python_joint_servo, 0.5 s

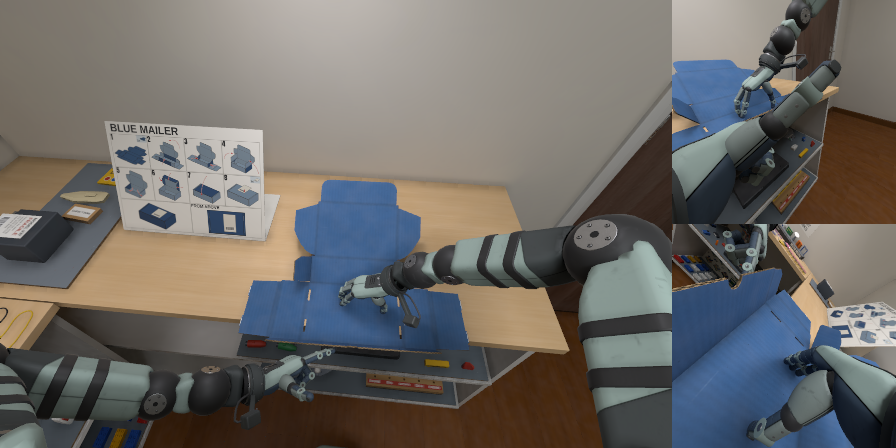R joints 99 16 35 90 -1 -12 -91, 474 -20 833, 1 2 -100, 13 99 2, 81, tips 13 -7 103, 18 89 104, 3 91 105, -11 90 102. L joints 57 64 59 128 -14 9 -79, 278 63 848, -26 -69 -67, -92 40 -5, 48, tips 103 -16 35, 19 -119 84, 5 -34 54, -8 -32 50. Torso joints 780. Base. Head 6 49. Camera 131 9 1511, 66 7 -75, 11 -99 0
right.servo_j([1.725, 0.271, 0.608, 1.562, -0.025, -0.206, -1.591])
right.gripper.move(0.081)
right.move_thumb(0.013, -0.007, 0.103)
right.move_index(0.018, 0.089, 0.104)
right.move_middle(0.003, 0.091, 0.105)
right.move_ring(-0.011, 0.090, 0.102)
left.servo_j([0.996, 1.123, 1.032, 2.237, -0.237, 0.161, -1.380])
left.gripper.move(0.048)
left.move_thumb(0.103, -0.016, 0.035)
left.move_index(0.019, -0.119, 0.084)
left.move_middle(0.005, -0.034, 0.054)
left.move_ring(-0.008, -0.032, 0.050)
torso.move(0.780)
base.move(0.000, 0.000, 0.000)
head.move(0.105, 0.847)

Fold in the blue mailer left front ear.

right.servo_j([1.716, 0.259, 0.604, 1.552, -0.015, -0.212, -1.588])
right.move_thumb(0.013, -0.006, 0.103)
right.move_middle(0.006, 0.087, 0.107)
left.servo_j([1.232, 1.391, 0.979, 2.186, 0.095, -0.115, -1.509])
left.move_thumb(0.104, -0.015, 0.035)
left.move_index(0.020, -0.118, 0.085)
